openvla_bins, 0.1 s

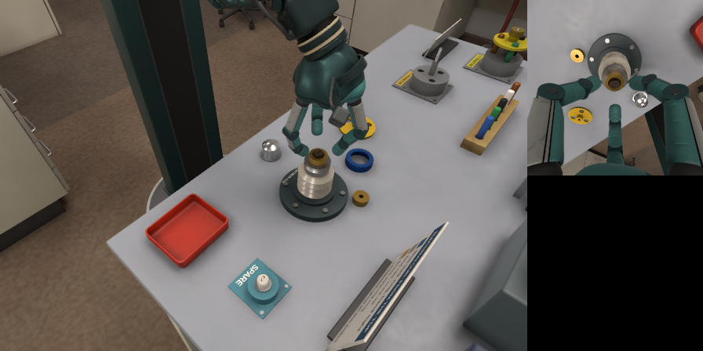R 89 -56 558, 2 66 75, -87 -36 33, 44, tips 0 -30 153, 26 15 153, -26 15 153. Base. Camera 516, -2 -67 -74

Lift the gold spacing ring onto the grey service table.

128 132 133 128 128 128 75 128 128 128 128 128 128 128 128 128 128 128 128
